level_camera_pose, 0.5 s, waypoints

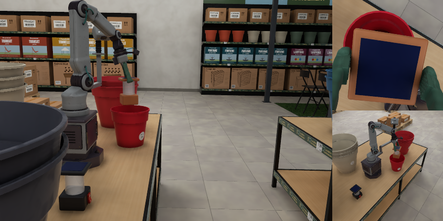R -186 155 1500, 28 96 7, 24 0 -97, 94. Camera 500, 0 20 98, 100 -2 0
R454539625528596507524500403094

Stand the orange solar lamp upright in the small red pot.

R453541631528596509530501405076
